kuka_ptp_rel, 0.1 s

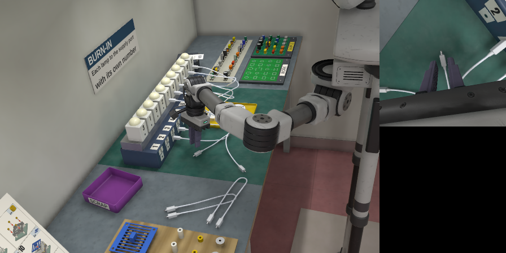R joints -67 99 87 114 90 92 74, 700 111 60, 8 15 -98, 86 -51 -1, 20. Torso joints 561. Base. Camera 209 1192 926, 35 -75 -56, -93 -34 -13

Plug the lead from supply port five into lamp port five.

PTP_REL {A1 -0.01, A2 -0.65, A3 1.06, A4 0.48, A5 1.00, A6 -0.70, A7 -0.44}
